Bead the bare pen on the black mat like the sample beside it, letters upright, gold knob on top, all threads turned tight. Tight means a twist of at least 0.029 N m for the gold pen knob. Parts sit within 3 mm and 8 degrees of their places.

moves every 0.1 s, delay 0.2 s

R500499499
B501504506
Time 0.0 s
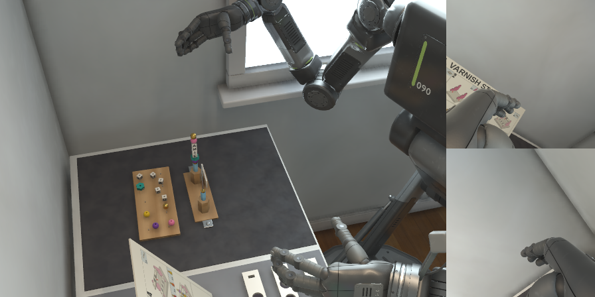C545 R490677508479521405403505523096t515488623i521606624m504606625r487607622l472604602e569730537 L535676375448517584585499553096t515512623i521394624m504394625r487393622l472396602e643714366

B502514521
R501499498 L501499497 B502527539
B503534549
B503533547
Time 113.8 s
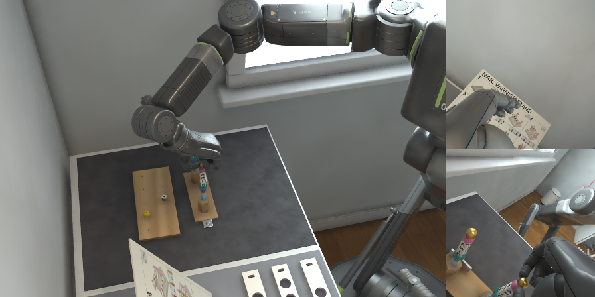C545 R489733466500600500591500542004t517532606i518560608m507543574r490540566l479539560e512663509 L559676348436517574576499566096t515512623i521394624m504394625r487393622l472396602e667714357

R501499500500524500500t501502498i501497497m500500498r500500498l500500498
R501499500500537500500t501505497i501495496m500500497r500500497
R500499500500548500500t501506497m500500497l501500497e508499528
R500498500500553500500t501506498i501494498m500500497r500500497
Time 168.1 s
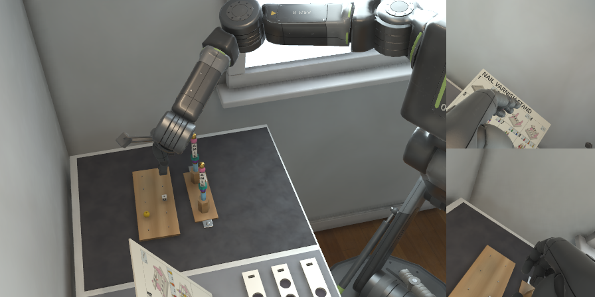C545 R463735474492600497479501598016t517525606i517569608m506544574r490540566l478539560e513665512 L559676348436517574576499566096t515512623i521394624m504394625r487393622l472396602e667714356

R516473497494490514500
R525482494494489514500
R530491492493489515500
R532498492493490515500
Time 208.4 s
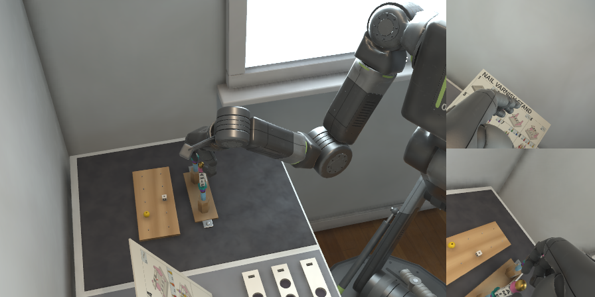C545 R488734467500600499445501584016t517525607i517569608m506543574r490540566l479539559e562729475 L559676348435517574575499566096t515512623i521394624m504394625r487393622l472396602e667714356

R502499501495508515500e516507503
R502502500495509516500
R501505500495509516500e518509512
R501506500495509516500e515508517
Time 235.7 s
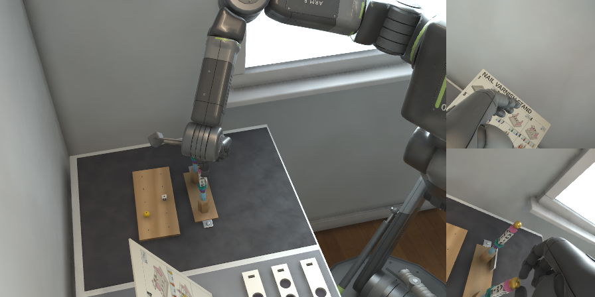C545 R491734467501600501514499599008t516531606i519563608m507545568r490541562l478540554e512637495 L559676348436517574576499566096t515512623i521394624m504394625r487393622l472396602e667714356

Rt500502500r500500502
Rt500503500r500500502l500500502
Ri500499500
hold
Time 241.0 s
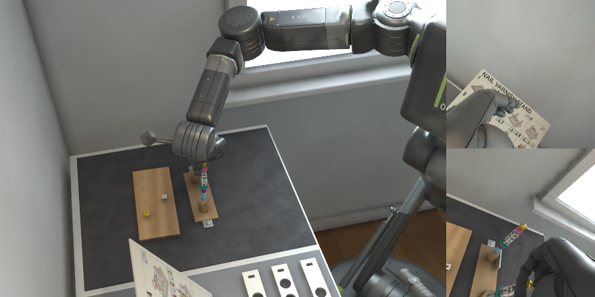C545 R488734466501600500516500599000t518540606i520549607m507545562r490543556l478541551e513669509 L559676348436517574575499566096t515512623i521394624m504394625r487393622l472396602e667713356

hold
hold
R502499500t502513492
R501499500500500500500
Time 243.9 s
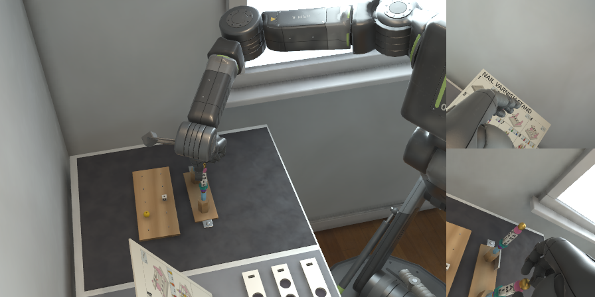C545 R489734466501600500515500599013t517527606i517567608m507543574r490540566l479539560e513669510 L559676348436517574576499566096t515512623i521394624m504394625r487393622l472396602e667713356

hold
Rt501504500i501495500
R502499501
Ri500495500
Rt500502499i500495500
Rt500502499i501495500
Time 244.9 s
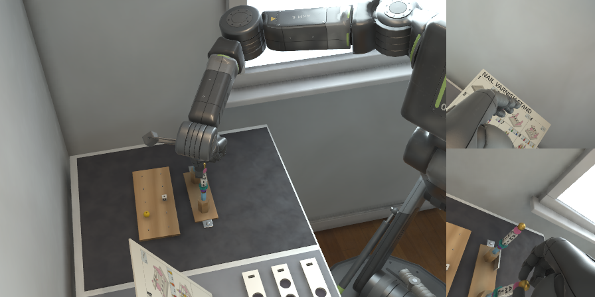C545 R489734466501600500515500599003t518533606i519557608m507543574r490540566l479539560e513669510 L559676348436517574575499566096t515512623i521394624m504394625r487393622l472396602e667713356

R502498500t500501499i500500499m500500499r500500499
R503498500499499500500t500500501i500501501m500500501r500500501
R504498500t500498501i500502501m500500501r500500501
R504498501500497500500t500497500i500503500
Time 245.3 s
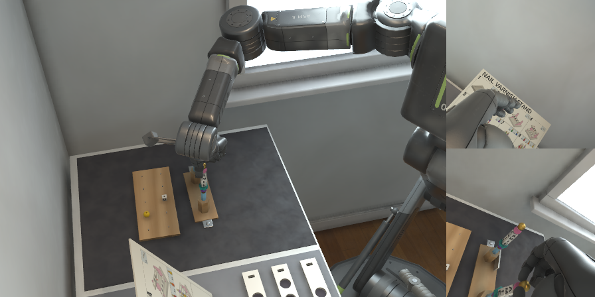C545 R489734466501600500515500599002t518533606i519556608m507543573r490540565l479539560e513669510 L559676348436517574575499566096t515512623i521394624m504394625r487393622l472396602e667713356

R503498501500487500500t500497501e499491502
R502499501500475500500t499494501i499507499
R501498501500462500500t500496500i499507499
R501499502500453500500t500499499i499505500
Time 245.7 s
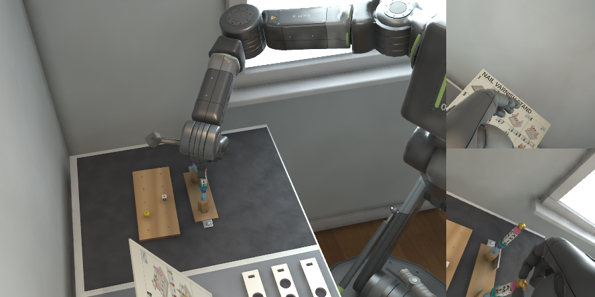C545 R490734466501600499507500600006t518530607i519560608m507543574r490540566l479539560e513668511 L559676348436517574576499566096t515512623i521394624m504394625r487393622l472396602e667713356

R500499502500448500500e506488526
R500499501500448500500
R501498500500456500500
R501498500500465500500
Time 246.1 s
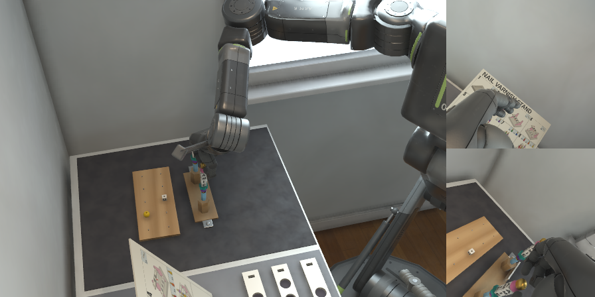C545 R490734467501600500447501585013t517527607i518566608m507543574r490540566l479539560e514664519 L559676348436517574576499566096t515512623i521394624m504394625r487393622l472396602e667713356

R501499500500480500500
hold
hold
hold
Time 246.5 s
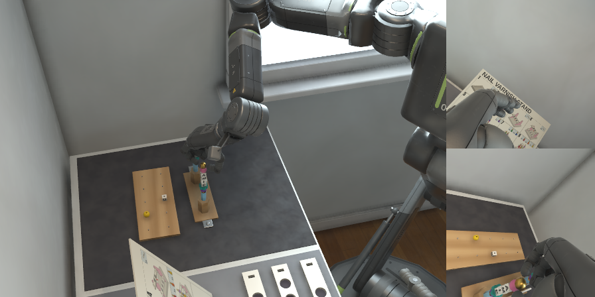C545 R489733467501600501412500548012t518527606i518566608m507543574r490540566l479539560e518661529 L559676349436517574576499566096t515512623i521394624m504394625r487393622l472396602e667713356

Rt500505500i500495500
hold
R500499500500501501500i501495500
R500499499500502501500t500502500i501495500
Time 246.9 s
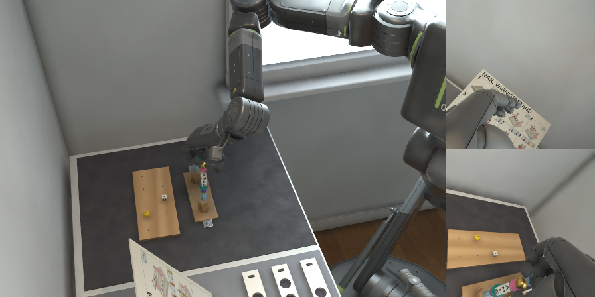C545 R489734467501600501412501548011t518528606i518565608m507543574r490540566l479539560e518661529 L559676348436517574575499566096t515512623i521394624m504394625r487393622l472396602e667713356

R501499499500502500500i501495500
Ri500497500
Rt500503498i500496497m500500499r500500499l500500499
Rt501508495i501492494m500500497r500500497l501500497
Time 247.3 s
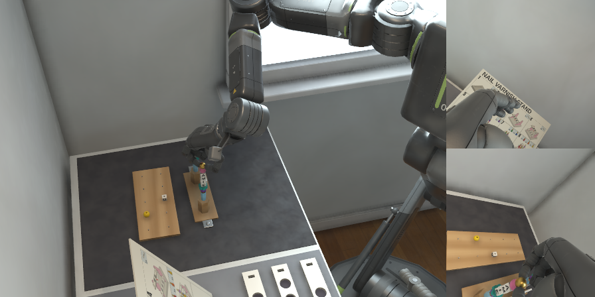C545 R489734467501600501413500550004t518532607i519559608m507543574r490540566l479539560e518661528 L559676349436517574575499566096t515512623i521394624m504394625r487393622l472396602e667713356

R501499500500501500500t501512494i502489493
Rm500500497r500500497l501501497
Rt501512495i502488495m500500497r500500497l501501497
R501498500500502500500m500500497r500500497
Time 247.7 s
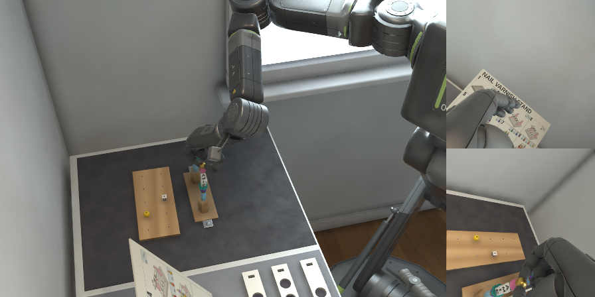C545 R489734467501600501414500550001t518534605i519557607m507543572r490540564l479539557e518662528 L559676349436517574575499566096t515512623i521394624m504394625r487393622l472396602e667713356

R502498500500511500500t502512494m500500497r500500497l500500498
R502499500500522500500i503488493m500500497r500500497l500500498
R502499499500536500500
R502499498500547500500m500500497r500501498l500501498
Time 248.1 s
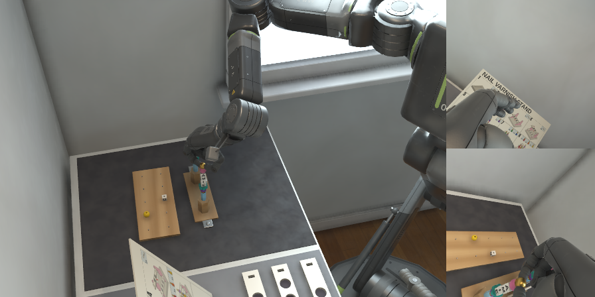C545 R489733467501600501417500556001t517534606i518557608m507543568r490540560l479540554e517662527 L559676349436517574576499566096t515512623i521394624m504394625r487393622l472396602e667713356

R501499500500491500500
hold
Ri502489494m500501498r499501499l500501499
hold
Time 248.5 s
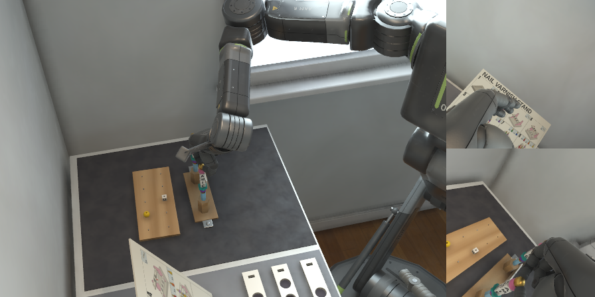C545 R489734466502600500439501579000t517535605i519556607m507543565r491541558l479541552e515664521 L559676348436517574575499566096t515512623i521394624m504394625r487393622l472396602e667713356

hold
Rt501509495i501491495m500501499r500501499
Rt501505498i501495498
Rt500502499i500498499
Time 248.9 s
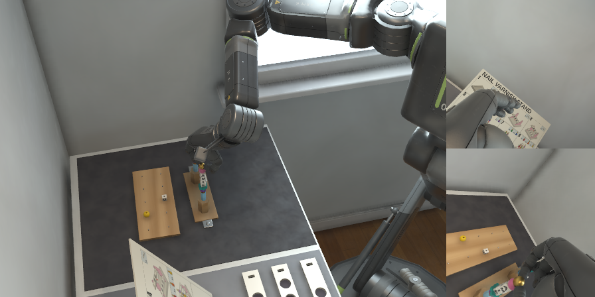C545 R490734467501600500427501568001t518535606i519556607m507544563r490541557l478542551e516664524 L559676349435517574575499566096t515512623i521394624m504394625r487393622l472396602e667713356

Rt500499500i501500500m500499501r500499501
Ri500500499
Rt500498499i500501499
Rt500498500i500501500
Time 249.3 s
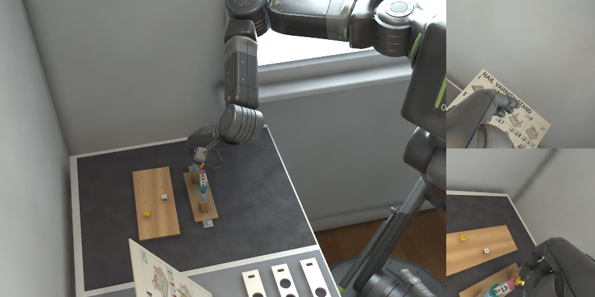C545 R490734467501600500427501568003t518533606i519558608m507544563r490541557l478542551e516664524 L559676349436517574575499566096t515512623i521394624m504394625r487393622l472396602e667713356

Rt500495501i500504500l500500501
Rt499494501i499508500m500499505r500499504l500499501
Rt500497500i499506500m500499507l500498505
Rm500500508r500501505l500499503
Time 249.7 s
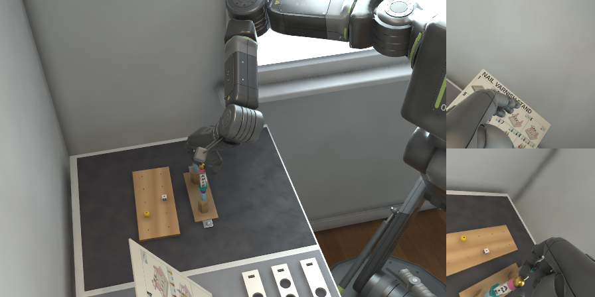C545 R490734467501600500427501568008t518529607i519561607m507544563r490541557l478541551e516664524 L559676348436517574576499566096t515512623i521394624m504394625r487393622l472396602e667713356

Ri499501500m499500506r500500505l501499505
Rr500500504l501499504
Rm500500502l501499504
Rr500500501l500500502
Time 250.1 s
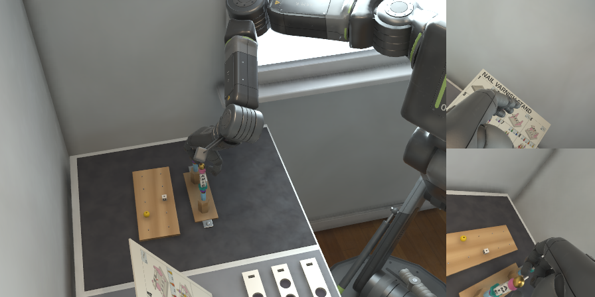C545 R490734467501600500427501568012t518527606i518566607m506543573r490540564l479539557e516664524 L559676348436517574576499566096t515512623i521394624m504394625r487393622l472396602e667713356

Rr500500501
hold
R500499498500499500500
R499499496500498500500
R499498497500490500500
R499498499500480501500e505493514
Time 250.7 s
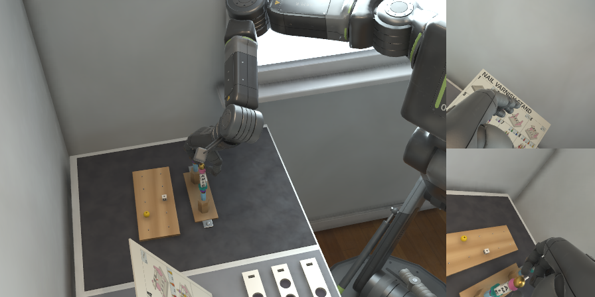C545 R489734466501600500426501567012t518527606i517566607m507543574r490540566l479539559e516664524 L559676349436517574576499566096t515512623i521394624m504394625r487393622l472396602e667713356

R500499501500473501500
R501499501500472500500
R501499501500481500500
R501498500500492500500
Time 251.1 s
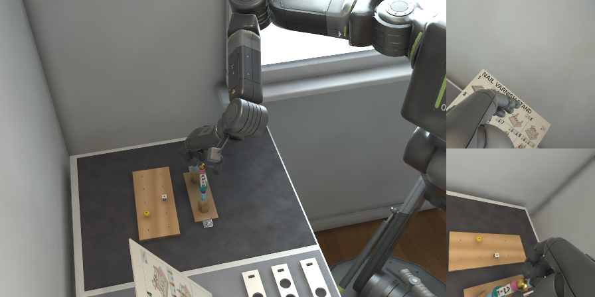C545 R489734466501600501410500543012t518527606i517566607m507543574r490540566l479539559e518662528 L559676348436517574576499566096t515512623i521394624m504394625r487393622l472396602e667713356

hold
hold
hold
hold
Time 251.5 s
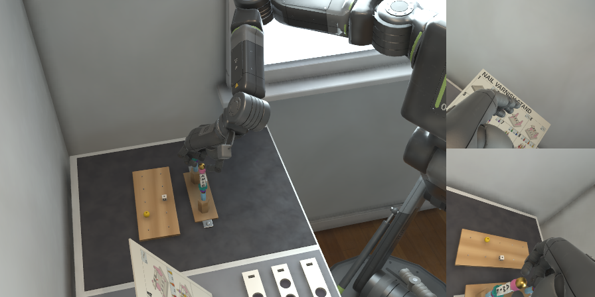C545 R489733466501600501405501532012t518527606i517566607m507543574r490540566l479539559e520661532 L559676349436517574575499566096t515512623i521394624m504394625r487393622l472396602e667713356

Rt500505500i501496500
R501499501500501500500
Ri501495500
R501500500500501500500t500502500i500495500
R501499500500502500500i500495500
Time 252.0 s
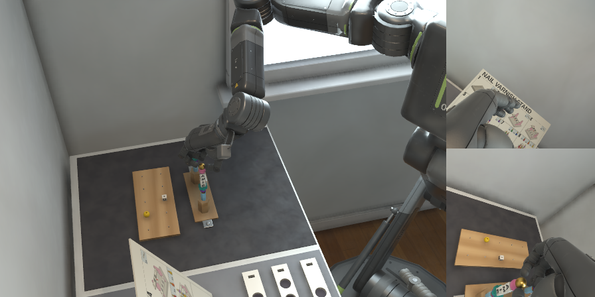C545 R489733466501600501406501533007t518531606i518563607m507543574r490540566l479539559e520661532 L559676349436517574576499566096t515512623i521394624m504394625r487393622l472396602e667713356

R501499500t500502500i500495500
Rt500500499i500498499
R501499500500503500500t501505497i501495497m500500498r500500498l500500498
R501499500500512500500t501510494i502492494m500500497r500500497l501500497
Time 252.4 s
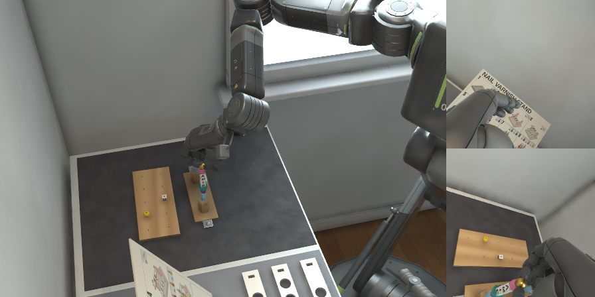C545 R489734466501600501406501535003t517532607i518558608m507543574r490540566l479539559e520661532 L559676349436517574576499566096t515512623i521394624m504394625r487393622l472396602e667713356

R502499499500523500500t501510495i502491495m500500497r500500497
R502499498500536501500t501511495i502489495m500500497r500500497l501501497
R502499498500547501500t502512495m500500497r500500497e487507466
R502499498500551500500i502489494m500500497r500500497l500500498
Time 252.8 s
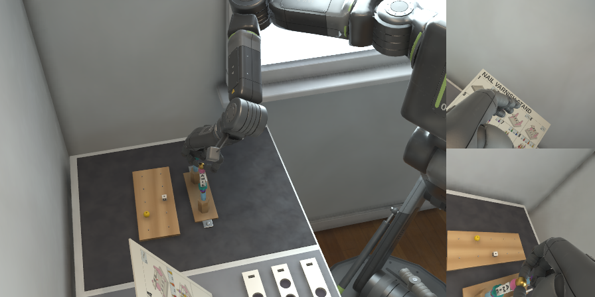C545 R489734466501600500417501555001t517534605i519557607m507543571r490540563l479539557e518662528 L559676349436517574575499566096t515512623i521394624m504394625r487393622l472396602e667713356

R502498498500551500500m500500497r500500497l500500498
R502499499501537499500i501489494m500500497l500500498
R501499499501521500500m500500497r500501497l500501498
R501499500500497500500
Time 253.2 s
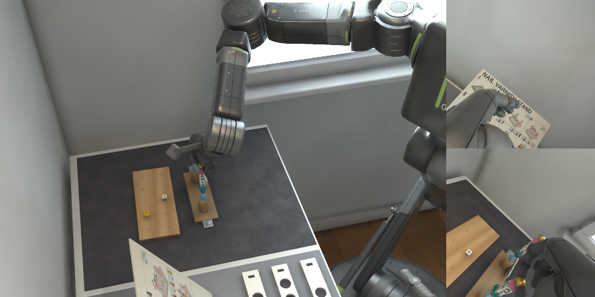C545 R489734466501600500472501596000t515535606i522557607m507543567r490540559l479540554e514666516 L559676348436517574575499566096t515512623i521394624m504394625r487393622l472396602e667713356

Rt506511494m500501498l500501499
Ri498489494r499501499l500501499
hold
hold
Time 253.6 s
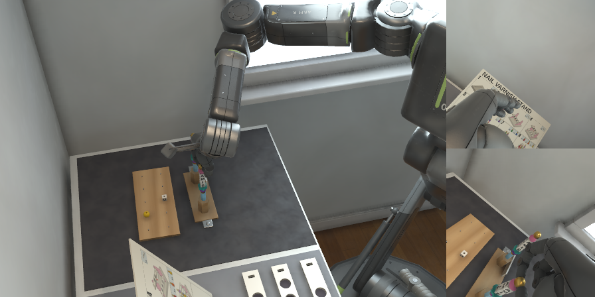C545 R490734466501600500473500596000t515535606i523556607m507544564r490541557l479541552e514667514 L559676349436517574576499566096t515512623i521394624m504394625r487393622l472396602e667713356

Rt505511494i496489493m500501499r500502499
hold
hold
R501499500t506512494i500489494
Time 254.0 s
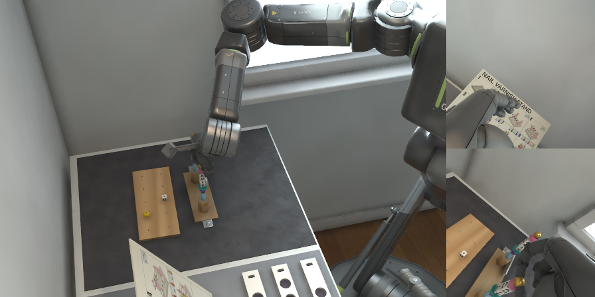C545 R490734466501600500473500596001t516535606i522557607m507545563r490543556l478542551e514667514 L559676349436517574575499566096t515512623i521394624m504394625r487393622l472396602e667713356

Rt505510495i501490495
Rt502505498i501495498
Rt498500500i501500500
Rt498499500i500501500
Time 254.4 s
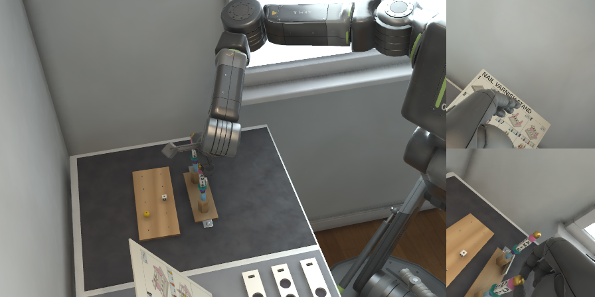C545 R490734466501600500473500596001t518535606i520556607m507545563r490543556l478542551e514667514 L559676349436517574576499566096t515512623i521394624m504394625r487393622l472396602e667713356

Rt499498500i500501500
Rt500497500i500502500
Rt501496500i500503499
Rt501493501i499507500m500499505r500498504l500500503
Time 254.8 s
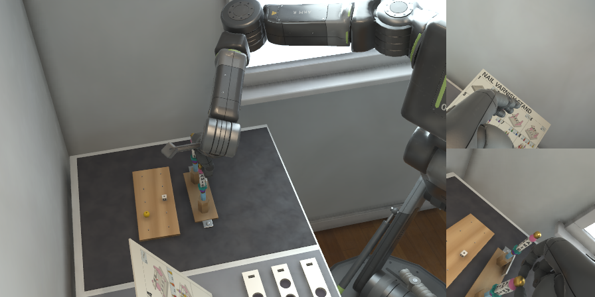C545 R490734466501600500473500596004t516533606i520559607m507545563r490543556l478542551e514667514 L559676348436517574575499566096t515512623i521394624m504394625r487393622l472396602e667713356

Rt501496500i498506500m500498507r500499503l500499503
Ri498504501m500498507r500498506l501498506
Rm500500506r500499504
Rm500500505r500500504l500500503
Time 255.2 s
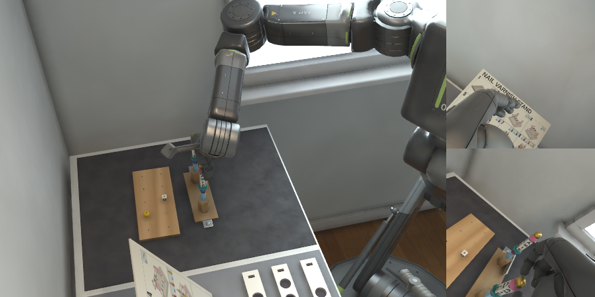C545 R490734466501600500473500596013t517527606i518566607m507543568r490542559l478541554e513667514 L559676348436517574575499566096t515512623i521394624m504394625r487393622l472396602e667713356

Rr500500502l500500502
Rr500500502
hold
Rr500500502l500500501
R500498500r500499501
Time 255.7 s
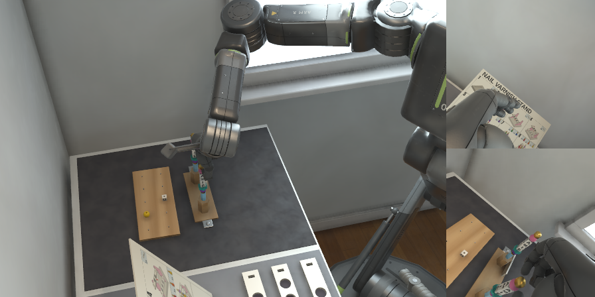C545 R490734466501600500473500596013t517527606i518566608m507543574r490541565l478539559e513667514 L559676348436517574575499566096t515512623i521394624m504394625r487393622l472396602e667713356

R498498499500499500500r500499501
R498498499500492500500
R499498500500482501500
R500498501499470501500
R501499501499460500500
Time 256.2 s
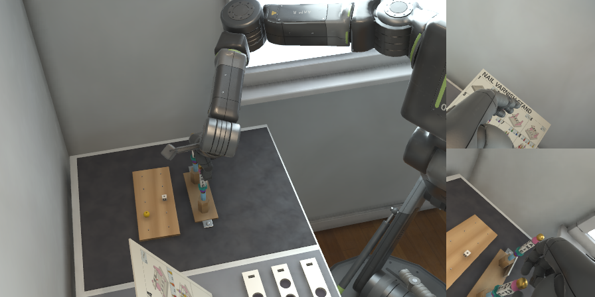C545 R489734466501600500466500594013t517527606i518566608m507543574r490540566l478540559e513667514 L559676348436517574575499566096t515512623i521394624m504394625r487393622l472396602e667713356

R501499502500460500500
R501498501500466500500
R501499500500479500500
R501499500500491500500
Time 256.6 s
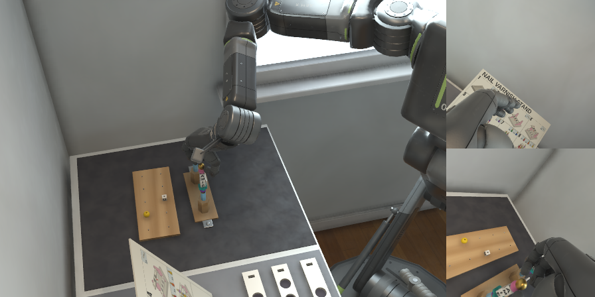C545 R488733466501600500424501564013t517527606i518566608m507543574r490540566l478540559e516664523 L559676349436517574576499566096t515512623i521394624m504394625r487393622l472396602e667713356

hold
hold
Rt500501500i500499500
R501499500500502500500t500505500i500495500
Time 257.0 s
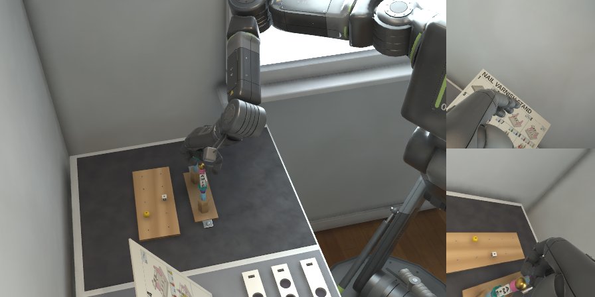C545 R488733466501600500415501553013t517527606i518566608m507543574r490540566l478540559e518663528 L559676348436517574575499566096t515512623i521394624m504394625r487393622l472396602e667713356

hold
R501499499i500495500
R501499499500501501500t500502500i501495500
R501499500500502501500i501495500
R502499500i500497500
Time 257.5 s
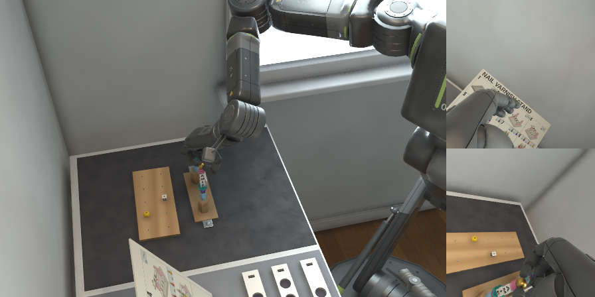C545 R488734466501600500416501555006t517532606i518561608m507543574r490540566l478540559e518664527 L559676349436517574575499566096t515512623i521394624m504394625r487393622l472396602e667713356

R502499500500503500500t501503498i501496497m500500499r500500499l501500499
R502499500500510500500t501508496i501492495m500500497r500500497l501500497e496498491
R501499499500519500500t501511494i502489493
R501498499500531500500m500500497r500500497l501500497
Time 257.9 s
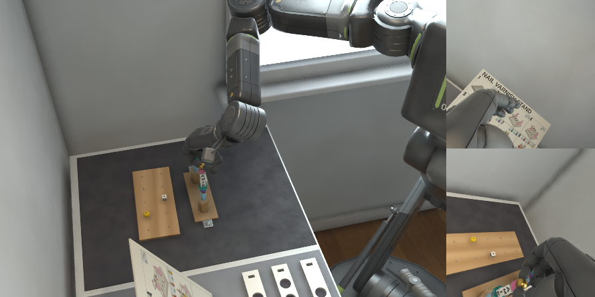C545 R489734466501600500418500557003t517533606i518558608m507543574r490540566l478540559e517664527 L559676349436517574576499566096t515512623i521394624m504394625r487393622l472396602e667713356

R502499499500539500500t501512495i502488494m500500497r500500497
R502498498500538500500t502512495m500500497r500500497l500500498
R501499500500500500500m500500497r500500497l500500498
Ri503487493m500500497r500500497l500500498
